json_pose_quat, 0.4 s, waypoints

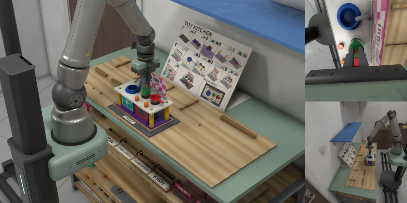R 417 57 165, 0 0 -100, 100 1 0, 11. Base. Camera -540 -1154 1094, 53 65 -55, 77 -64 0
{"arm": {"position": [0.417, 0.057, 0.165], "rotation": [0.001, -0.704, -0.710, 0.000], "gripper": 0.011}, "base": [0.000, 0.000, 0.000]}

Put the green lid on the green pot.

{"arm": {"position": [0.416, 0.057, 0.162], "rotation": [0.000, -0.704, -0.710, -0.001], "gripper": 0.000}}
